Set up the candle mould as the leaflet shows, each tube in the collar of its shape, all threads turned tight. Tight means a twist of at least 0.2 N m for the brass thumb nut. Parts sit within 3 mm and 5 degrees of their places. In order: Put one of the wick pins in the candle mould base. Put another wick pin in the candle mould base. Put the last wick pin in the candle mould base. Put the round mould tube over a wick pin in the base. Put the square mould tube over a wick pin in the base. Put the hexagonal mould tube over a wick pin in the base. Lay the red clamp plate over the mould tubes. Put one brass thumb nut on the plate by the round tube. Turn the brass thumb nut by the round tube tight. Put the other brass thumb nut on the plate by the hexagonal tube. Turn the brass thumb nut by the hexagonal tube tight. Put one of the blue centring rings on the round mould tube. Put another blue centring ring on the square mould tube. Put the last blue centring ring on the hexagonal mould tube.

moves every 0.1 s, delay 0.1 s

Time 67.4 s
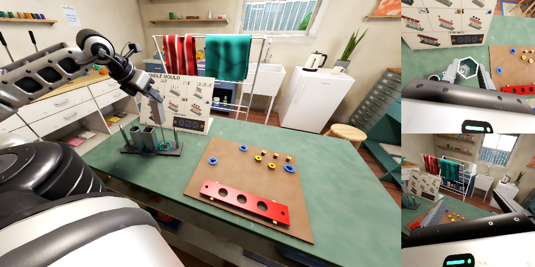C538 R584501270501507600592460502110e607554178 L457552370536579550582500442043e387533297 E541538

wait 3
L500509500
L500520501
L499529501
L500534500
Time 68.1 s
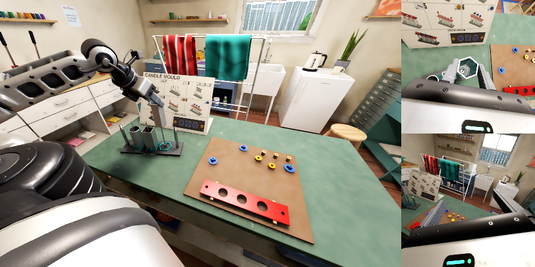C538 R584501270501507600592460502110e607554178 L457558371536579550582500442043e386532296 E541538

Re500500499 L500537500e497502493
L500538499e498503496
L500536500
L499534500
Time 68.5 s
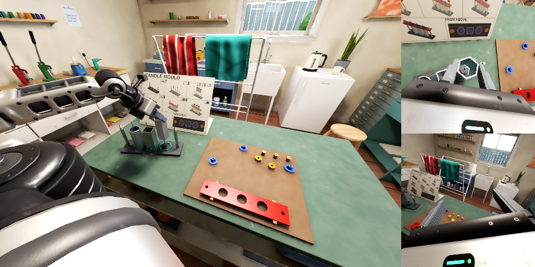C538 R584501270501507600592460502110e607554178 L457573371536579550582500442043e385533293 E541538

L499526499500501500500
L500517499
L500511500
L500508500
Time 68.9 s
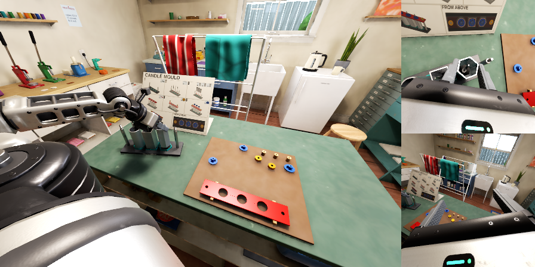C538 R584501270501507600592460502110e607554178 L457584370536579550581500442043e385532293 E541538

L500507500
L500507500
L500504500
hold
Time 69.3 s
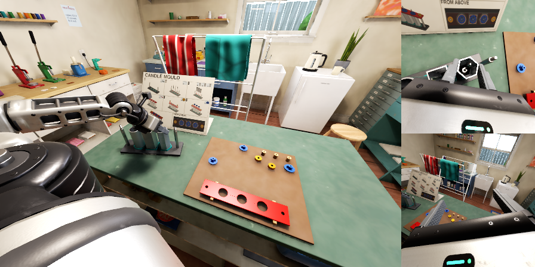C538 R584501270501507600592460502110e607554178 L457588371536579550581500442043e386532294 E541538

hold
L500500499500500500510
L500500500500500500507
hold
L500500500
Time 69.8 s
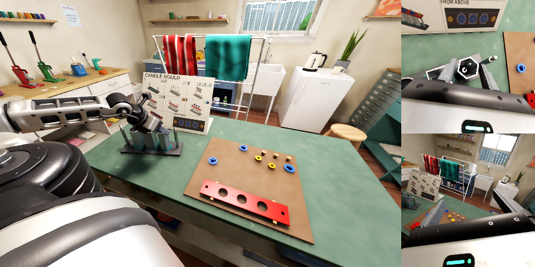C538 R584501270501507600592460502110e607554178 L457588370536579550581500442053e386532294 E541538

hold
hold
L500488500
L501474499
L507464494e499503497
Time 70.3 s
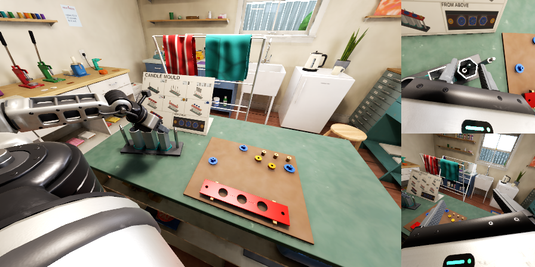C538 R584501270501507600592460502110e607554178 L457586371536579550581500442050e385532294 E541538

L514460488500502500536e501505500
L525470480500508500500e501503504
L534484474500514500500e503502509
L537496471500517500500
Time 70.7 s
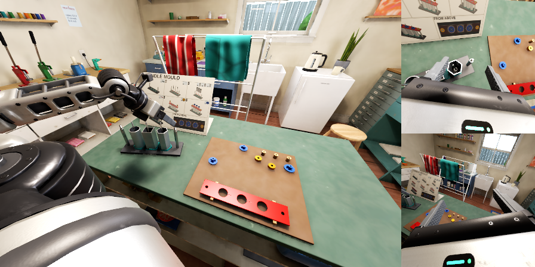C538 R584501270501507600592460502110e607554178 L465571364540579547576500435086e385533294 E541538

L538503469500518500500
L538506468500519500500
L538508468500519501500
L537509469499518500500
